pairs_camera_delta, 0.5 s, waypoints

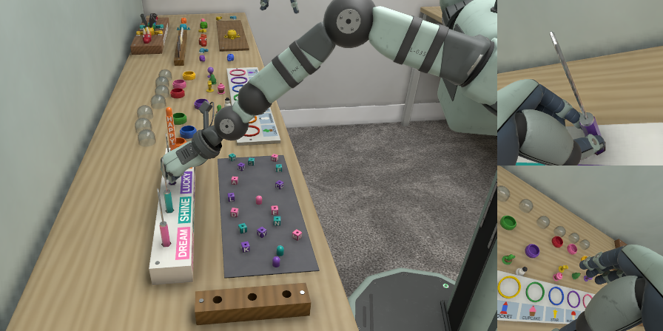R 85 -436 1168, 1 84 54, -89 -24 39, 81, tips 13 -10 103, 18 89 104, 3 90 105, -11 90 102. L -174 19 953, -31 49 82, 82 -30 49, 2, tips 15 -28 104, 13 -47 106, 6 -38 53, -8 -37 47. Base. Camera 600, -1 -84 -54

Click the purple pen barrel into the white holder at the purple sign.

R: position x=+0 y=+0 z=+0 rotation rx=+0.1 ry=+0.0 rz=+0.0 | L: position x=+1 y=-1 z=-1 rotation rx=+0.0 ry=+0.1 rz=-0.2 grip=-2 thumb thumb_x=+2 thumb_y=-29 thumb_z=-13 index index_x=+7 index_y=+30 index_z=-18 middle middle_x=+0 middle_y=+0 middle_z=+0 ring ring_x=+0 ring_y=+0 ring_z=+0 | base forward=+0 left=+0 turn_left=+0.0
